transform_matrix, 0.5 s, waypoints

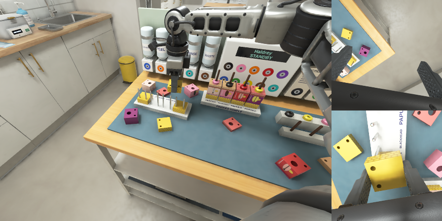R 519 -212 145, -1 0 -100, 87 -50 0, 51. L 335 68 440, 0 0 -100, 0 100 0, 110. Base. Head -20 45. Camera 117 -28 445, 67 -24 -71, -34 -94 0
right matrix: 0.500 0.866 -0.008 0.519 0.866 -0.500 -0.004 -0.212 -0.007 -0.005 -1.000 0.145; gripper: 0.051
left matrix: -1.000 -0.002 -0.001 0.335 -0.002 1.000 0.000 0.068 0.001 0.000 -1.000 0.440; gripper: 0.110
base: 0.000 0.000 0.000
head: -0.349 0.784

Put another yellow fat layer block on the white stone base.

right matrix: 0.644 0.765 0.000 0.532 0.765 -0.644 0.000 -0.190 0.000 0.000 -1.000 0.130; gripper: 0.041
head: -0.349 0.782
